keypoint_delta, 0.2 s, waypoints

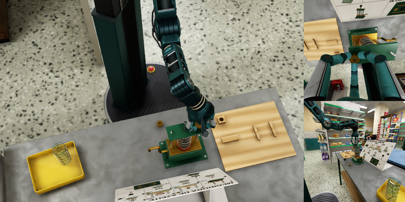R 119 1444 688, 0 100 0, -92 0 40, 21, tips 0 -18 151, 16 9 152, -17 10 151. Base. Camera 1668, -3 88 48, 100 4 0

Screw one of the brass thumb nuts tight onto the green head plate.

R500500501489500510510500494t500499500i500500500m500500500 B500500500
